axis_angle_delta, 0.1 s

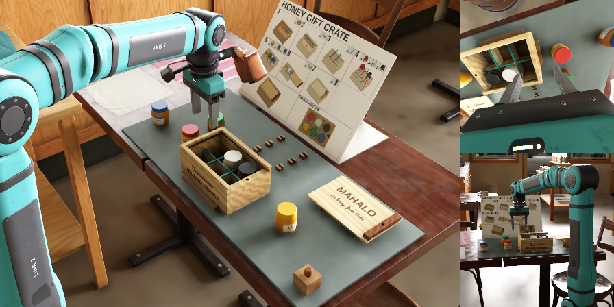R 634 17 149, 0 -1 -100, 35 94 -1, 64. Camera -256 -649 934, 65 43 -63, 56 -83 1

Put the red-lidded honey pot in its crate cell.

position: 1.0 4.3 -2.2; rotation: 0.06 0.00 1.00 12.5
